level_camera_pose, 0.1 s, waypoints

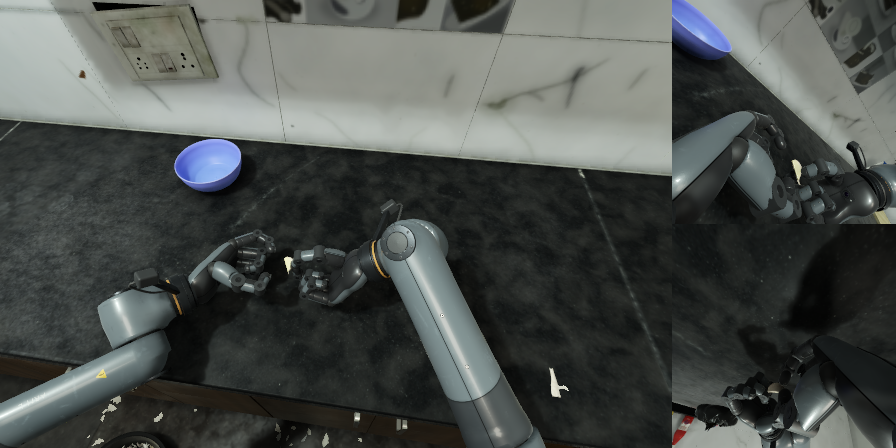R -83 500 285, -99 -5 13, -8 97 -22, 0, tips 17 36 108, 25 55 110, 6 45 65, -14 43 58. L -111 500 292, 99 12 -4, -1 -19 -98, 24, tips 17 -19 107, 26 -74 109, 6 -44 75, -13 -40 67. Camera 584, -1 80 60, 100 1 0
R479625321401495513492597478000t500500500i500500500m500500500r500500500 L472625323599512496499481402024t500500500i500500500m500500500r500500500

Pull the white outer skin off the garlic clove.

Rt502504498i500496498m500500499 L472625323599513502504483402024
